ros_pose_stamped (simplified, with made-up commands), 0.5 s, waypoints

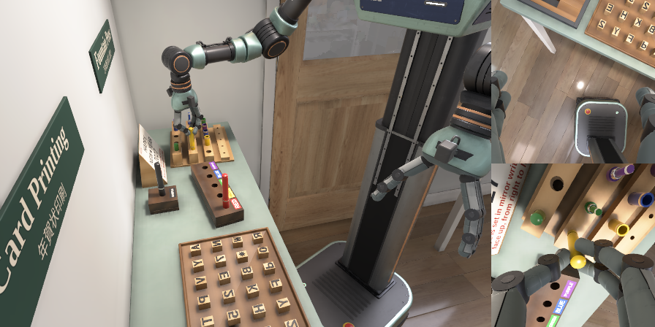R 432 -461 122, -8 -2 -100, -98 -18 8, 3, tips 0 -10 144, 12 10 146, -12 10 146. L 402 266 268, 37 0 -93, 0 -100 0, 126, tips 0 75 145, 12 -74 147, -12 -74 147. Base. Camera 850 393 625, -50 -66 -56, -80 60 0
right_pose: {position: {x: 0.4318, y: -0.4605, z: 0.1225}, orientation: {x: 0.767, y: -0.641, z: -0.025, w: 0.033}}
right_gripper: {position: 0.0027}
right_thumb: {thumb_x: 0.0000, thumb_y: -0.0098, thumb_z: 0.1443}
right_index: {index_x: 0.0115, index_y: 0.0097, index_z: 0.1455}
right_middle: {middle_x: -0.0115, middle_y: 0.0102, middle_z: 0.1459}
left_pose: {position: {x: 0.4017, y: 0.2655, z: 0.2681}, orientation: {x: 0.982, y: -0.001, z: 0.189, w: 0.001}}
left_gripper: {position: 0.1261}
left_thumb: {thumb_x: 0.0000, thumb_y: 0.0751, thumb_z: 0.1454}
left_index: {index_x: 0.0115, index_y: -0.0741, index_z: 0.1465}
left_middle: {middle_x: -0.0115, middle_y: -0.0741, middle_z: 0.1465}
base: {forward: 0.0000, left: 0.0000, turn_left: 0.000}

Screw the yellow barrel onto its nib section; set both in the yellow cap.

right_pose: {position: {x: 0.4297, y: -0.4571, z: 0.1280}, orientation: {x: 0.946, y: -0.321, z: -0.013, w: 0.039}}
right_gripper: {position: 0.0000}
right_thumb: {thumb_x: 0.0000, thumb_y: 0.0069, thumb_z: 0.1361}
right_index: {index_x: 0.0115, index_y: -0.0038, index_z: 0.1397}
right_middle: {middle_x: -0.0115, middle_y: -0.0037, middle_z: 0.1390}
left_pose: {position: {x: 0.4022, y: 0.2646, z: 0.2682}, orientation: {x: 0.982, y: -0.001, z: 0.189, w: 0.000}}
base: {forward: 0.0001, left: 0.0001, turn_left: 0.000}
